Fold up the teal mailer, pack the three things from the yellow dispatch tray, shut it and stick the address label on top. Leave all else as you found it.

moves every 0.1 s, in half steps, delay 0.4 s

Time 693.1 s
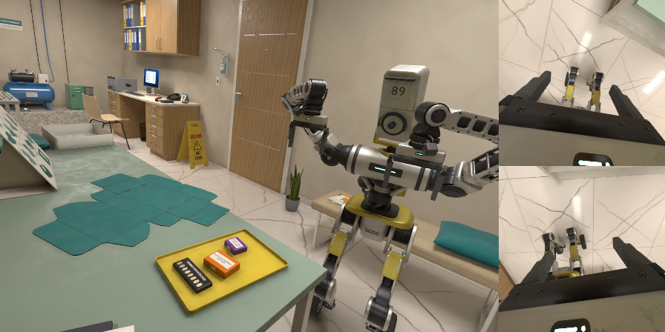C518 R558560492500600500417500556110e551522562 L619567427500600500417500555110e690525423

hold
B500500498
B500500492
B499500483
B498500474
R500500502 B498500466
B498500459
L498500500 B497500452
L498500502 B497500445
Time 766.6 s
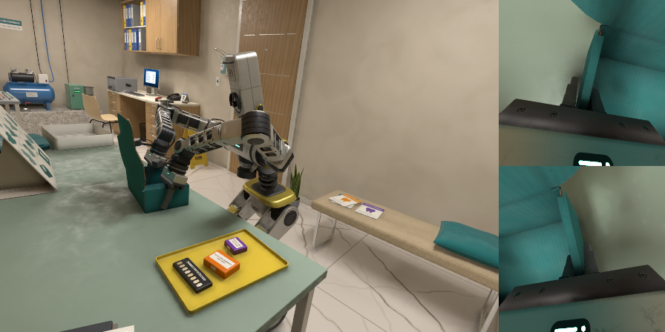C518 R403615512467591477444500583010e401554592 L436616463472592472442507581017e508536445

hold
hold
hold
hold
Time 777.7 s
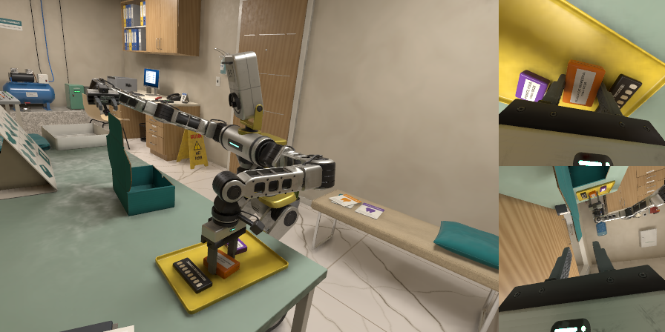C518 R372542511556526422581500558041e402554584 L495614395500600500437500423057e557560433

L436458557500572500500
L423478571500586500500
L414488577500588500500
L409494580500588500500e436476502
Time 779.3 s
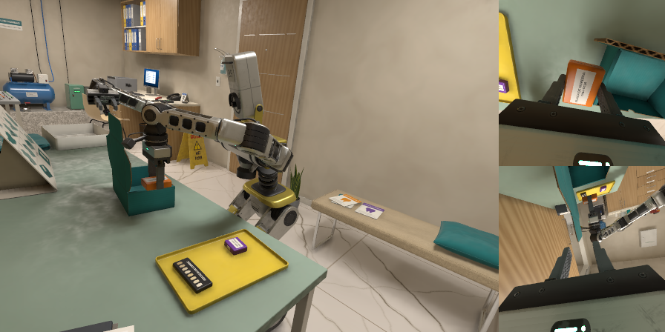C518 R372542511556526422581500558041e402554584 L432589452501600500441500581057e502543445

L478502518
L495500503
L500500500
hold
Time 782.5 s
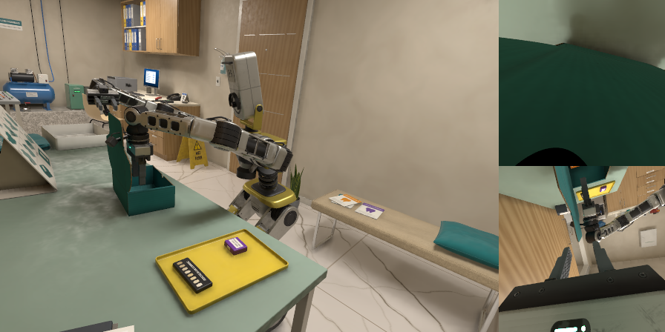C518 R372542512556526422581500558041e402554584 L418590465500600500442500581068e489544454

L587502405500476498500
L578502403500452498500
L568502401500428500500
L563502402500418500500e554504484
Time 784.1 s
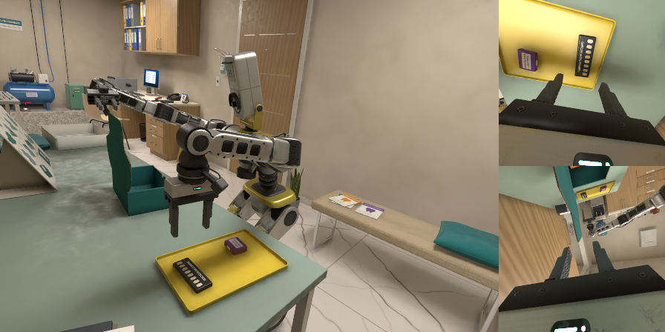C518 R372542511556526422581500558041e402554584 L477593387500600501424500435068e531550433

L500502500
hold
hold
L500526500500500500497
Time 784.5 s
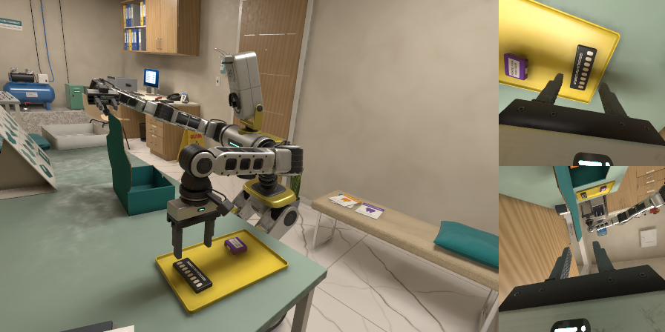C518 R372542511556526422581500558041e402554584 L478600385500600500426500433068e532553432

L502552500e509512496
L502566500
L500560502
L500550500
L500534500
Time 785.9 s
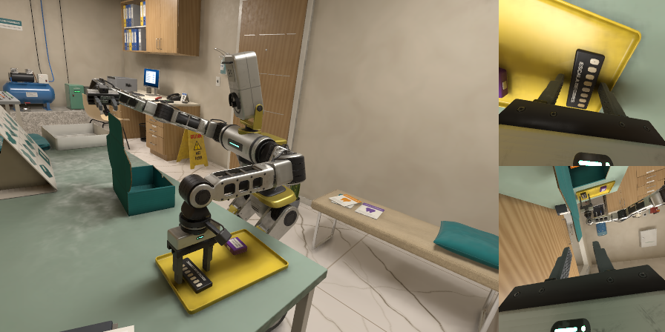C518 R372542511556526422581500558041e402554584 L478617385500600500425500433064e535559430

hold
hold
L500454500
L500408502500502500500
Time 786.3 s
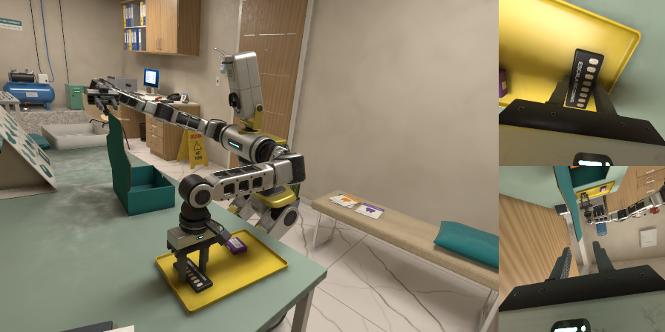C518 R372542511556526422581500558041e402554584 L478617385500600500425500433044e534559430

L491392517500506500500
L480406533500514500500
L465432554500542500500
L454456573500570500500e490474508
L442476589500584498500e486478510
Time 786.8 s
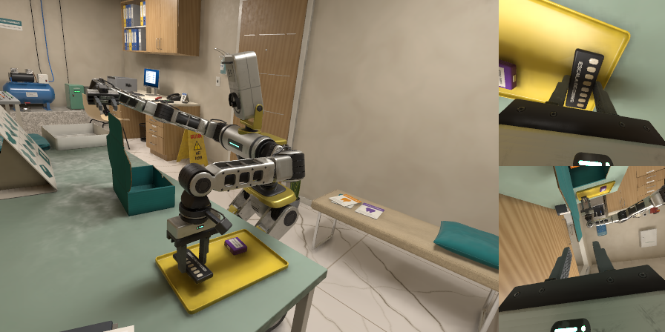C518 R372542511556526422581500558041e402554584 L478604386500600500425499434044e534554432

L436488600500586498500e480484508
L435492604500586500500
L435492606502584500500
L433492605502584500500
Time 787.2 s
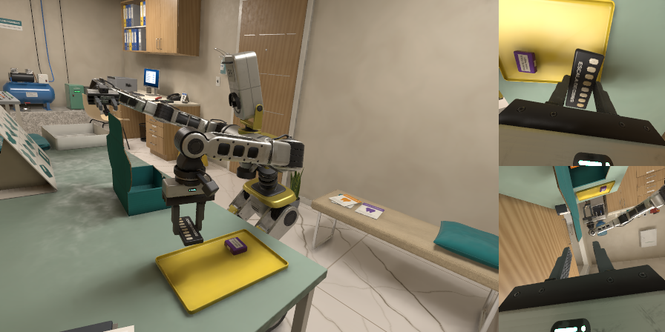C518 R372542511556526422581500558041e402554584 L469591398500600499406499467044e531548433

L433492603500586500500
L433494603500586500500e443486520
L434494601500578500500e438486525
L430498601500550500500e431488532
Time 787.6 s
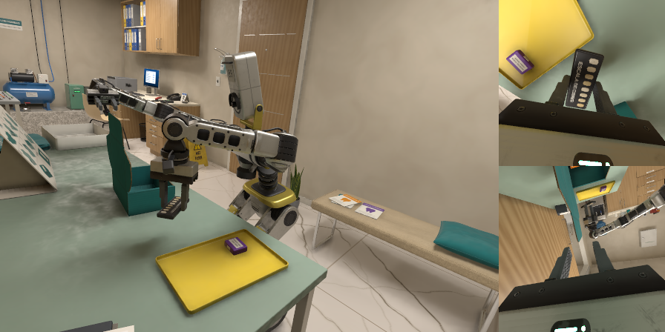C518 R372542511556526422581500558041e402554584 L455589421500600500405500531044e524546435

L428502598502518500500e425488539
L426504598
L425506596
L425506596
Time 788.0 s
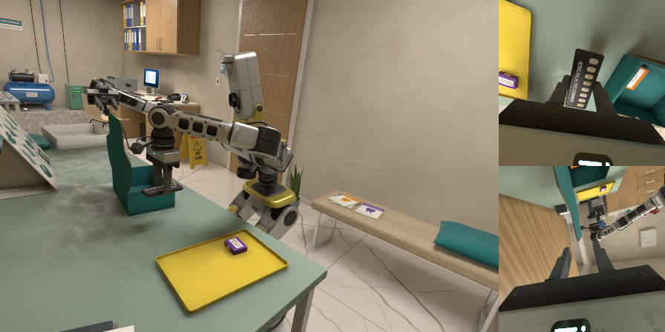C518 R372542511556526422581500558041e402554584 L441588444500600499439501579044e510543441

L424506598
L426506598
L427506596
L427506592
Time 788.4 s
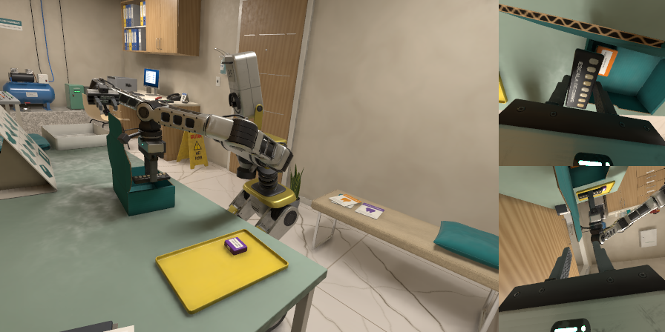C518 R372542511556526422581500558041e402554584 L424589465500600500441500581044e492542452

L435506583
L457504553
L482500521
L495498503
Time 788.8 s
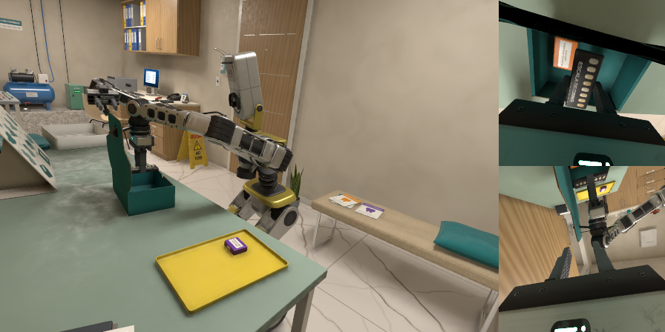C518 R372542511556526422581500558041e402554584 L408590486500600500441500581044e475545471

hold
hold
L500500498
hold
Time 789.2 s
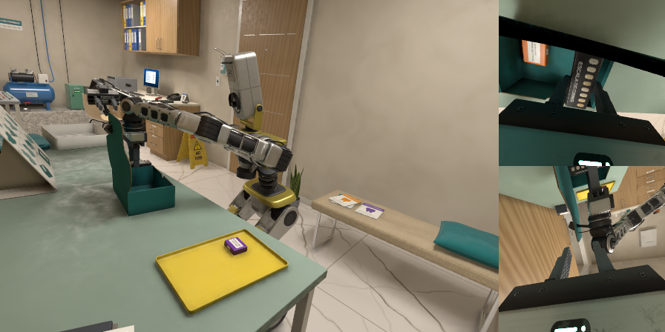C518 R372542511556526422581500558041e402554584 L401591496500600500441500581044e470547481

hold
L498540500
L498582500e498526477
L498602500
L498596500
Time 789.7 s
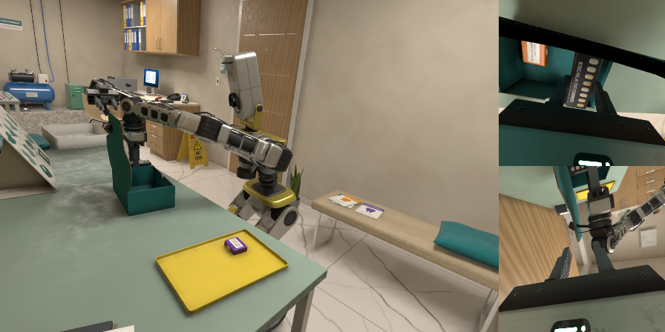C518 R372542511556526422581500558041e402554584 L400591496500600500441500581044e470547481

L500576500
L500550502
L500524500
hold
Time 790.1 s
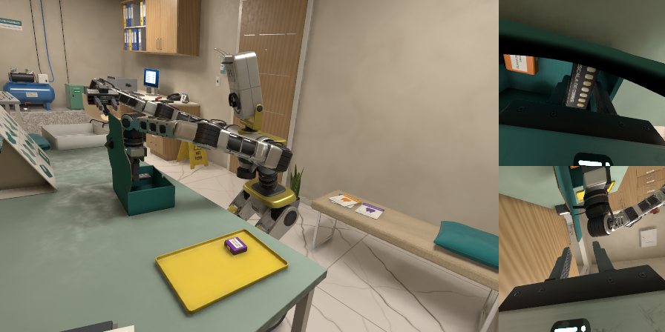C518 R372542511556526422581500558041e402554584 L400610496500600500441500581044e470555476

hold
L500500500
L500500500500500500511
hold
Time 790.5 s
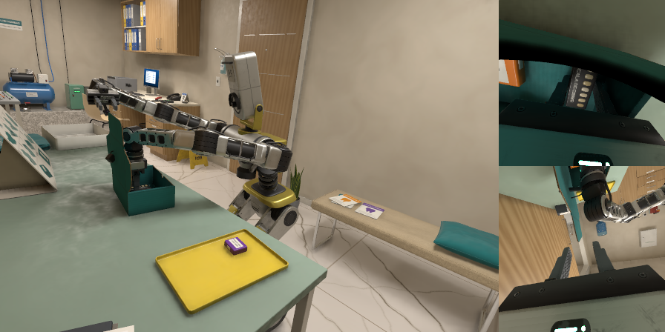C518 R372542511556526422581500558041e402554584 L400617496500600500441500581044e469558475

hold
hold
hold
hold
L500448500
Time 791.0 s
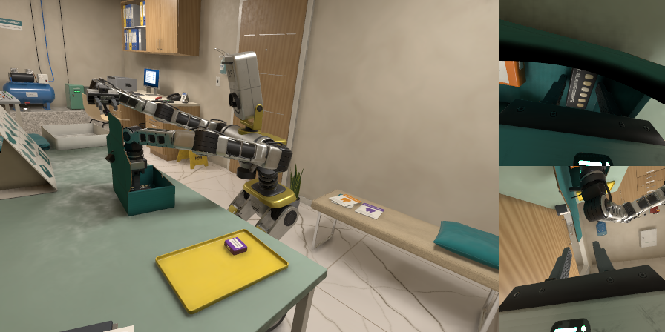C518 R372542511556526422581500558041e402554584 L400617496500600500441500581055e469558475

L500396500
L502372500
L507382493
L532414459
L559448424
L579476397e575464396
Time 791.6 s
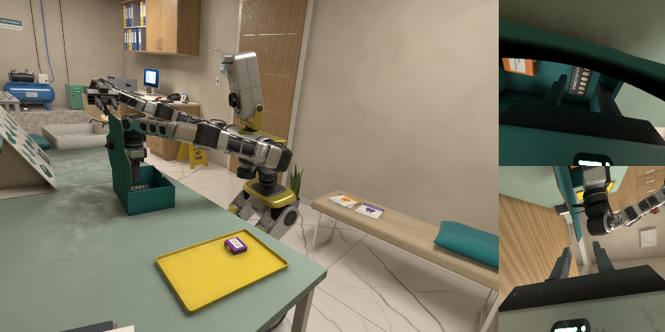C518 R372542511556526422581500558041e402554584 L400599496499600500441500581055e470550478

L586494390
L588502389
L588502389
L589502387
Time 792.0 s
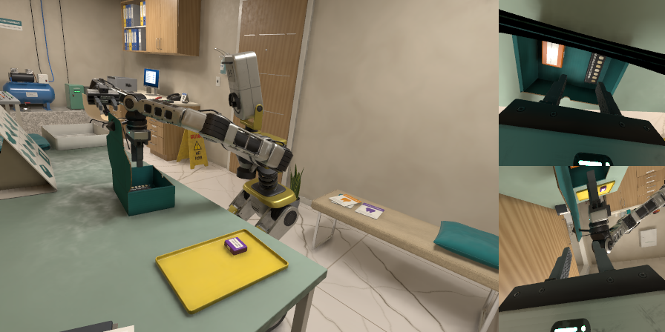C518 R372542511556526422581500558041e402554584 L411586482499600500441500581055e481541465

L590502389498496498500
L596502400498480498500e599506450
L604502416500458498500e606504459
L613502430500436500500e612508466
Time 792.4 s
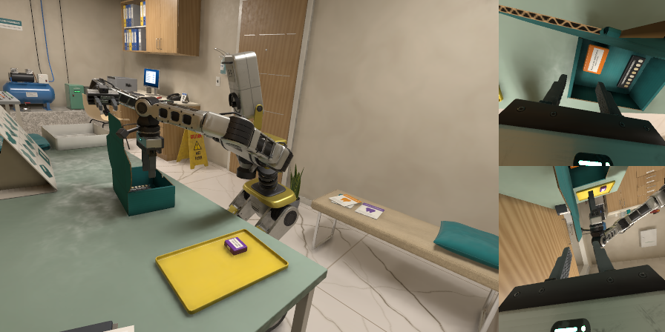C518 R372542511556526422581500558041e402554584 L430586457499600500441499581055e501542446

L619504441500420500500e615514475
L620502446500414498500
L620502448500414498500
L620502448500412498500
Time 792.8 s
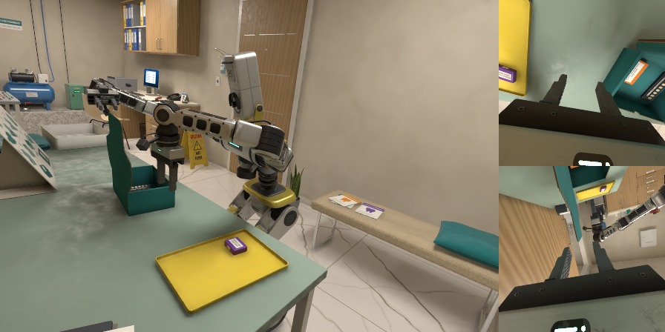C518 R372542511556526422581500558041e402554584 L453587438499600500420500560055e524543436

L620504446500412500500
L616508449500412500500
L605520453500418498500
L573548467500446498500
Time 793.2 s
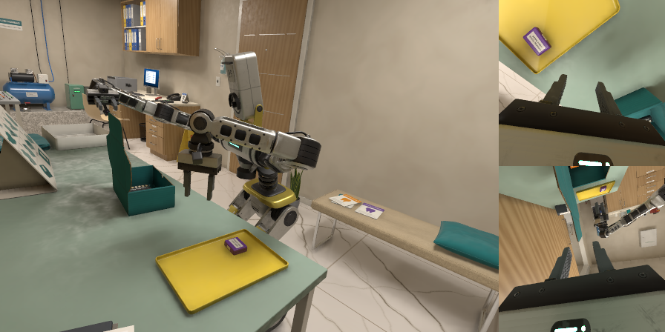C518 R372542511556526422581500558041e402554584 L479587427500600500400500500055e549550434

L540568481500474498500
L516554491
L507526497
L502508498500500500500
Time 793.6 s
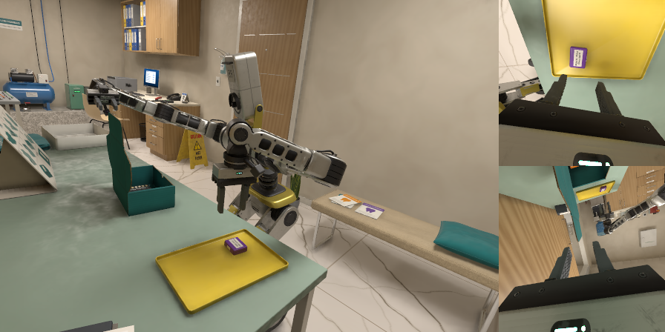C518 R372542511556526422581500558041e402554584 L501593418499600500415499447055e566562436

hold
hold
hold
L500526500500500500513
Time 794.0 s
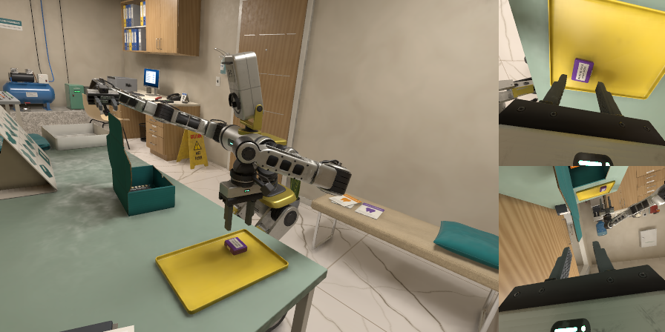C518 R372542511556526422581500558041e402554584 L503600416500600500417500444055e569566437

L498552498
L500564498500498500500
L500560498
L500548500
L500534500
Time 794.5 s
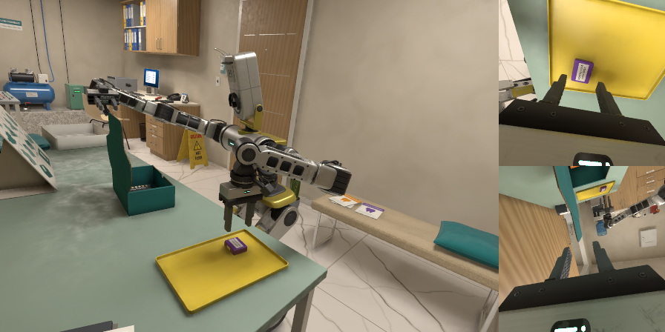C518 R372542511556526422581500558041e402554584 L503604416500600500417500444068e570568437

L500516500
L500506500
hold
hold
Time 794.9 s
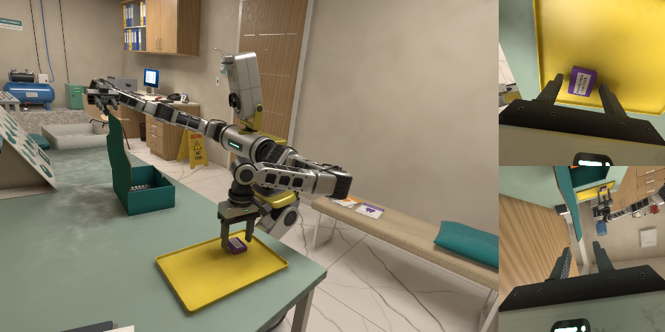C518 R372542511556526422581500558041e402554584 L503616416500600500418500443068e571570438

L500498500500500500466
hold
hold
hold
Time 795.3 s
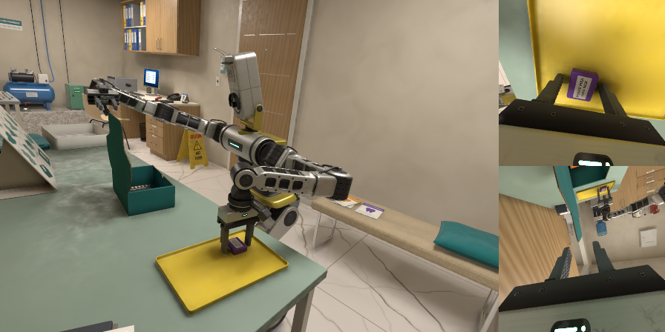C518 R372542511556526422581500558041e402554584 L503617416500600500418500443068e571570438

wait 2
L500452500
L496406501500502500500e488470498
L482392511500508500500
L463404522500518500500
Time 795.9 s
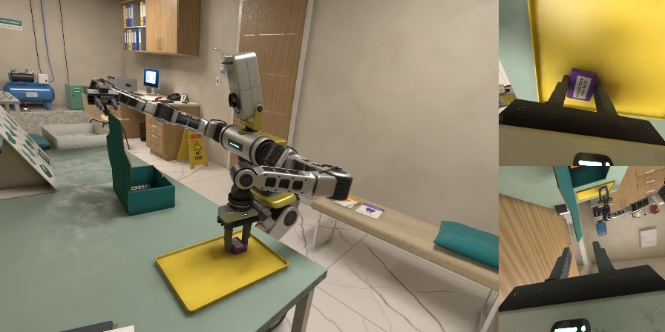C518 R372542511556526422581500558041e402554584 L503617416500600500418500443045e571570438

L438432537500546498500
L415458549500576498500
L400478556500588500500
L393488561500588502500e411448495
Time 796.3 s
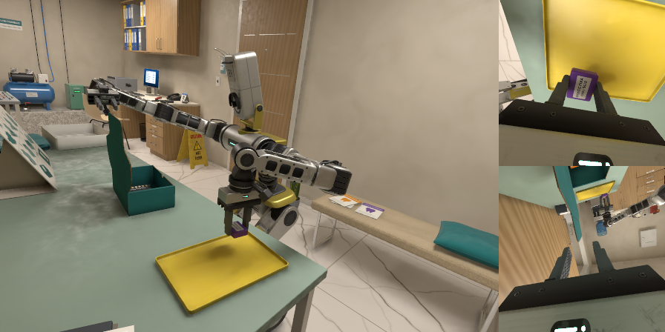C518 R372542511556526422581500558041e402554584 L500599417499600500415499447045e566562436

L388492564500588502500e402450502
L386492564500590502500e395460506
L388492564500590500500e392472512
L390492566500586500500e390478520
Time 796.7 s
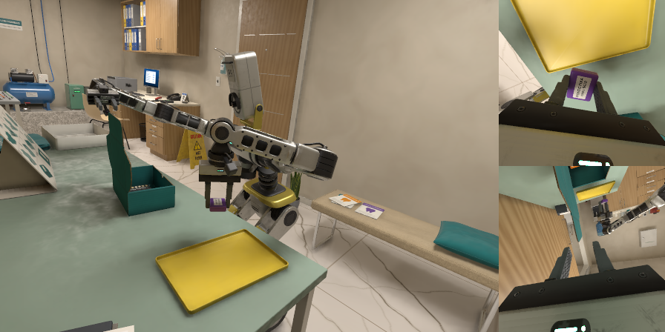C518 R372542511556526422581500558041e402554584 L481590428500600500400500499045e549550434

L396496576500566502500e395482527
L406500586502542502500e404486533
L415504594500520502500e409488540
L422508599e412490546
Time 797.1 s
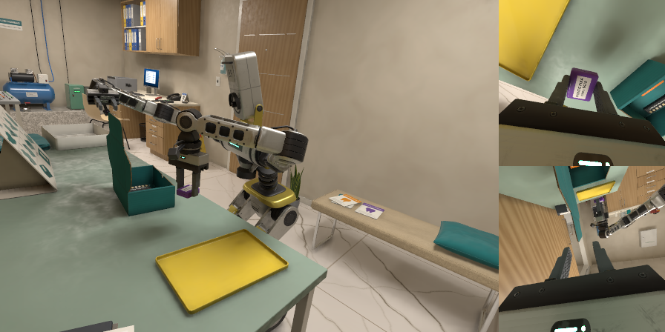C518 R372542511556526422581500558041e402554584 L457588442501600500421501562045e525543436

L426510602e415492553
L426508600e417496560
L428506598502500500500e420500566
L436508590e428504566
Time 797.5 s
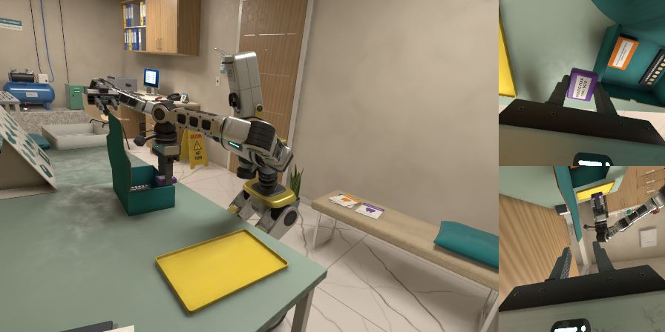C518 R372542511556526422581500558041e402554584 L437589461500600499441501581045e504540445

L459506557
L481502523
L495500503
hold
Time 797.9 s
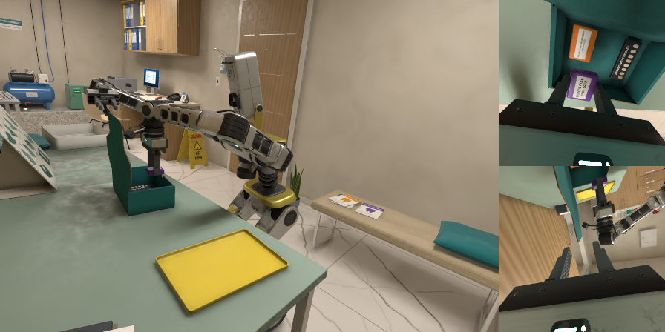C518 R372542511556526422581500558041e402554584 L421590483501600500441500581045e486540459

hold
hold
L500540500
L500582500
